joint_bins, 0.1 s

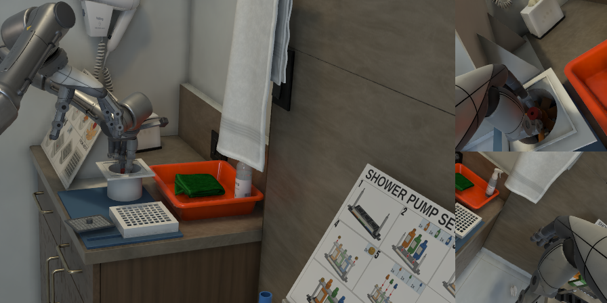R joints 59 76 -23 114 -105 95 -135, 553 -295 361, 0 0 -100, 100 0 0, 104, tips 9 -10 133, 25 112 135, 7 113 135, -11 113 131. L joints 83 26 -92 61 77 -101 148, 756 192 87, 0 0 -100, 11 -99 0, 12, tips 15 -31 134, 16 -71 135, 7 -47 80, -11 -44 71. Torso joints 715. Base. Camera 292 -1726 818, 35 88 -32, 93 -35 6

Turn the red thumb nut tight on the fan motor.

129 128 128 127 128 128 128 255 128 128 128 128 128 128 128 128 128 128 128 128 130 141 120 154 113 146 108 0 128 121 126 129 135 126 128 128 126 128 128 126 127 128 128 128
